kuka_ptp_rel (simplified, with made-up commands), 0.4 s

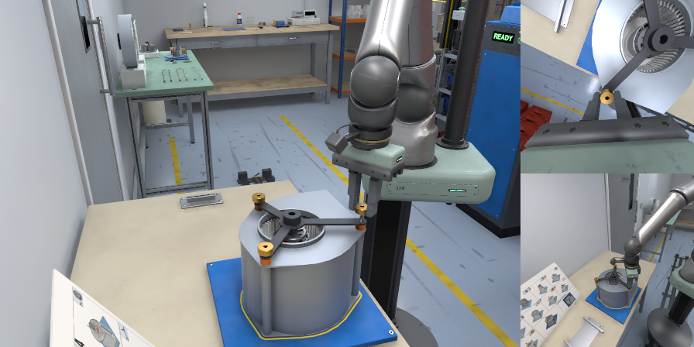R joints 32 19 14 114 -6 49 -158, 460 -152 213, -1 0 -100, -59 -81 1, 25. Torso joints 569. Base. Camera 1136 -239 586, -90 -13 -42, -13 99 -2

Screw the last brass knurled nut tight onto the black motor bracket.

PTP_REL {A1 -0.17, A2 0.92, A3 -0.11, A4 0.49, A5 -0.37, A6 -1.37, A7 0.36}
GRIP(0.0)
